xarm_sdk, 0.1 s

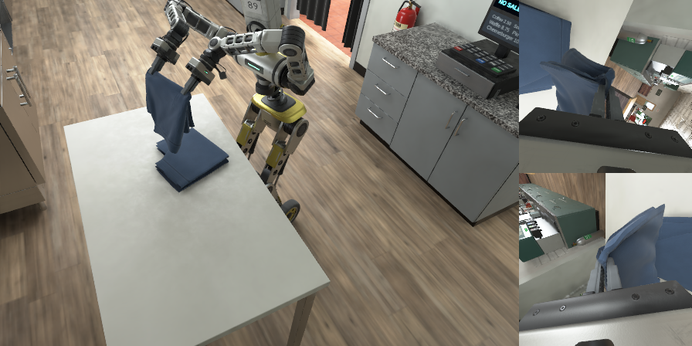R 503 -181 1162, 78 9 -61, -61 -3 -79, 7. L 493 22 1163, 79 -2 -61, 61 2 79, 5. Base. Camera 1131 1037 1937, -51 -48 -72, -71 70 3
right.set_servo_cartesian([502.7, -180.6, 1162.2, -127.9, 1.9, -84.7])
right.set_gripper_position(55)
left.set_servo_cartesian([493.2, 22.4, 1162.6, 127.9, 1.9, 89.8])
left.set_gripper_position(37)
base.move(0.0, 0.0, 0.0)

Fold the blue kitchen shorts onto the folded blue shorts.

right.set_servo_cartesian([500.8, -182.4, 1163.9, -127.7, 1.8, -85.1])
left.set_servo_cartesian([491.3, 24.5, 1164.1, 127.7, 1.6, 90.1])
left.set_gripper_position(0)
base.move(11.3, 0.0, 0.0)
